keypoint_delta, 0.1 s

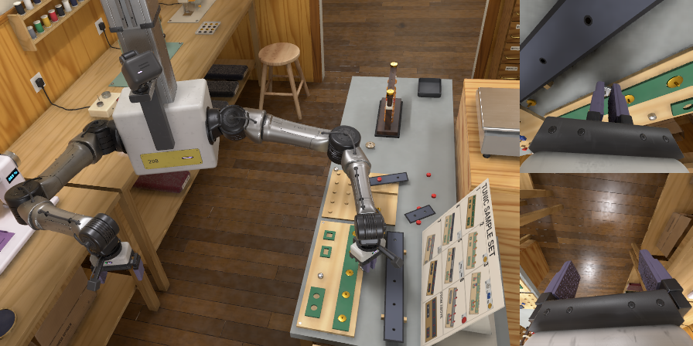R -504 1007 767, 0 100 0, -100 0 -1, 94. L 181 1198 879, 0 100 0, -83 0 -56, 11. Base. Camera 1243, -8 66 74, 99 12 0

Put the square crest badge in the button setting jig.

R500500500 L500511500500501500500501500
